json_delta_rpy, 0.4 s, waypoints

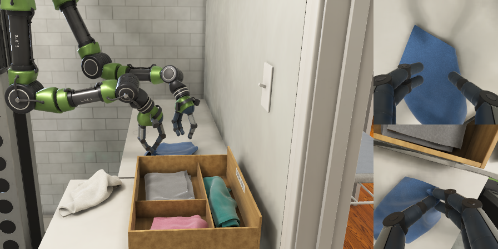R 462 -231 88, 3 2 -100, -94 -34 -4, 0, tips 0 -8 144, 12 4 146, -12 4 146. L 591 -48 73, 2 -3 -100, 62 -79 4, 38, tips 0 28 146, 12 -28 147, -12 -27 146. Base. Camera 494 -1484 602, 7 94 -32, 100 -7 1

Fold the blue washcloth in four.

{"right": {"position": {"x": 0.0, "y": 0.0, "z": -0.7}, "thumb": {"thumb_x": 0.0, "thumb_y": 28.4, "thumb_z": -17.9}, "index": {"index_x": 0.0, "index_y": -24.4, "index_z": -14.9}, "middle": {"middle_x": 0.0, "middle_y": -24.8, "middle_z": -15.0}}, "left": {"position": {"x": 17.1, "y": -17.0, "z": -11.7}, "rotation": {"roll": 0.0, "pitch": 0.1, "yaw": 6.1}, "grip": 0.31, "thumb": {"thumb_x": 0.0, "thumb_y": -0.2, "thumb_z": 0.0}, "index": {"index_x": 0.0, "index_y": 0.0, "index_z": -0.6}, "middle": {"middle_x": 0.0, "middle_y": -0.3, "middle_z": 0.1}}}
